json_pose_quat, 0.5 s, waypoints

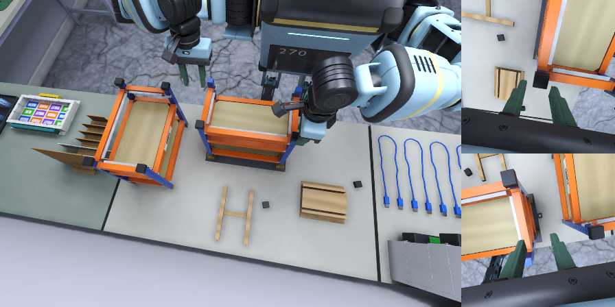R 340 -331 330, 21 0 -98, 7 -100 2, 39. L 447 -7 308, 0 0 -100, -100 1 0, 37. Base. Camera 717 -124 834, -33 -11 -94, -19 98 -5
{"right": {"position": [0.340, -0.331, 0.330], "rotation": [0.005, 0.994, 0.037, 0.104], "gripper": 0.039}, "left": {"position": [0.447, -0.007, 0.308], "rotation": [0.000, 0.702, -0.712, 0.002], "gripper": 0.037}, "base": [0.000, 0.000, 0.000]}

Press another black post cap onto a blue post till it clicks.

{"left": {"position": [0.457, 0.127, 0.200], "rotation": [-0.003, 0.478, -0.879, 0.000]}}
